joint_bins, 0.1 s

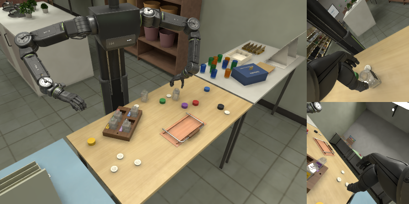R joints -59 72 29 110 -21 25 78, 399 -360 252, 39 32 -87, 66 56 50, 55, tips 13 6 105, 18 73 106, 3 73 105, -10 73 102, -23 75 92. L joints 66 68 -110 96 110 -70 -130, 300 337 118, 0 0 -100, 84 54 0, 57, tips 12 -5 105, 18 -74 106, 3 -74 106, -11 -75 102, -23 -76 91. Torso joints 895. Base. Camera 1330 -464 970, -68 40 -61, 49 87 2

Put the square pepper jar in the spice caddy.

128 128 128 128 128 128 128 174 128 128 128 128 128 128 128 128 128 128 128 128 128 128 128 127 126 128 126 128 129 127 180 128 128 128 128 128 128 128 128 128 128 128 128 128 128 128 128 128 128 128
